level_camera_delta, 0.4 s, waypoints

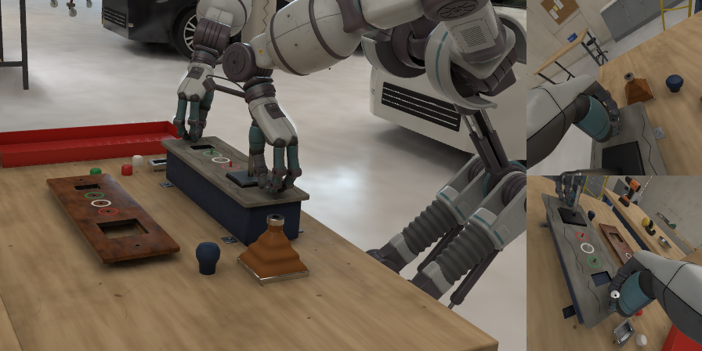R -141 483 1791, -1 100 -1, -38 -1 -92, 15, tips 22 39 153, 31 74 155, 6 76 154. L 42 482 1433, 0 100 -1, -65 0 76, 15, tips 22 -40 152, 31 -76 154, 5 -74 154. Base. Camera 606, 2 31 95, 100 -6 0

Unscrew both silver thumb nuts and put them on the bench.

R500500501501503501502t500499500i500502500m500501500 L500500500500503500503t500501500i500498500m500499500 B500500500
